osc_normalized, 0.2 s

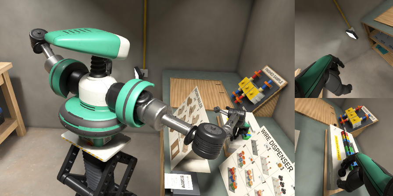R 425 -546 103, 1 -2 -100, 99 -16 1, 40, tips 15 19 124, 24 74 126, 6 74 125, -10 40 66, -21 39 60. L 403 289 251, 1 -1 -100, -83 -56 0, 38, tips 15 -10 124, 16 -83 126, 7 -44 74, -10 -41 66, -21 -39 59. Base. Camera -586 -634 826, 74 46 -49, 54 -84 3

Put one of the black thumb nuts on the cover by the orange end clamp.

[-0.002, -0.003, -0.013, -0.007, 0.004, 0.263, 0.16, 0.000, 0.000, 0.000, 0.000, 0.000, 0.000, 0.000, 0.000, 0.000, 0.000, 0.000, 0.000, 0.000, 0.000, 0.000, 0.000, 0.000, 0.000, 0.000, 0.000, 0.000, 0.21, 0.000, 0.000, 0.000, 0.000, 0.000, 0.000, 0.000, 0.000, 0.000, 0.000, 0.000, 0.000, 0.000, 0.000, 0.000, 0.000, 0.000, 0.000]
